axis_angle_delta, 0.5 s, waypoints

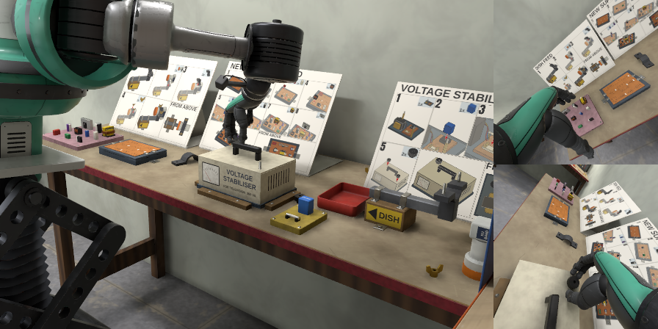R 553 -87 832, 0 -1 -100, 37 93 -1, 30, tips 15 24 125, 24 69 125, 6 69 125, -10 40 59, -22 41 53. L 389 452 982, 0 0 -100, -100 0 0, 96, tips 15 12 123, 21 -106 124, 4 -106 125, -13 -107 122, -28 -104 102. Base. Camera -419 -914 1192, 73 60 -32, 64 -77 1

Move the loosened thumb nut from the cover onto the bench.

right position: -0.1 0.1 0.0; rotation: 0.01 0.00 -1.00 43.8; gripper: 3.1; thumb: 0.0 -0.1 0.0; index: 0.0 0.1 0.0; middle: 0.0 0.0 0.0; ring: 0.0 0.0 0.5; little: 0.1 -0.2 0.5
left position: 0.0 0.0 0.0
base: 0.0 0.0 0.0
